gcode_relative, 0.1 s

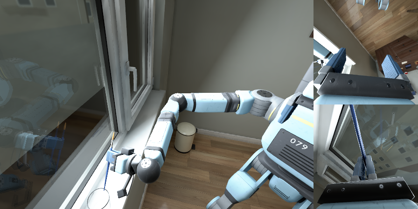R 786 -431 218, 45 -86 -24, 79 26 55, 8. L 429 -56 493, 0 0 -100, 0 100 0, 94. Camera 855 -43 702, -47 -69 -55, -84 54 5

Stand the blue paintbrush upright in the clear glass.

T1 G91 G1 X7.8 Y5.1 Z0.8 A-1.5 B-0.2 C0.9 S0.0
T2 G91 G1 X0.0 Y0.1 Z0.0
